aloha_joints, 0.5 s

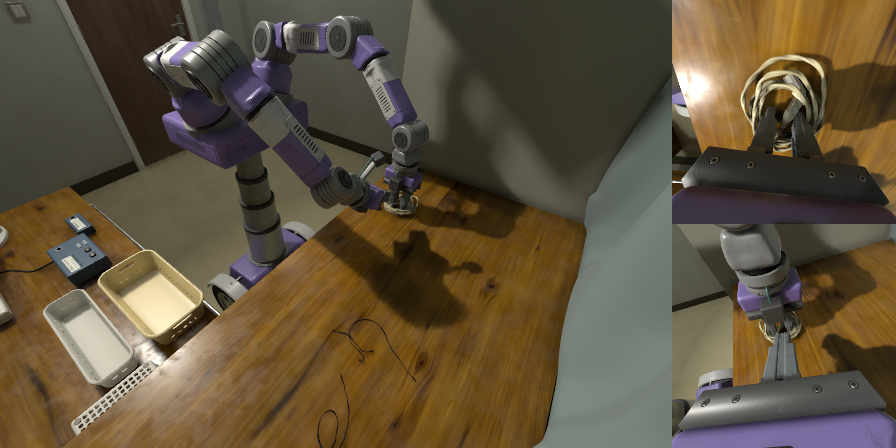R joints 11 68 6 74 48 47 52, 577 -8 104, 12 84 -53, 99 -14 0, 0. L joints -10 76 -13 61 -10 46 -81, 580 87 13, 0 0 -100, 100 -9 0, 25. Torso joints 343. Camera 867 -600 579, -45 59 -66, 80 61 0
[-0.182, 1.335, -0.224, 1.062, -0.179, 0.804, -1.407, 0.27, 0.190, 1.189, 0.099, 1.287, 0.834, 0.829, 0.902, 0.00, 0.343]

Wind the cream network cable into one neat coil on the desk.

[-0.169, 1.333, -0.193, 1.060, -0.221, 0.809, -1.558, 0.22, 0.190, 1.189, 0.099, 1.287, 0.833, 0.830, 0.902, 0.00, 0.343]
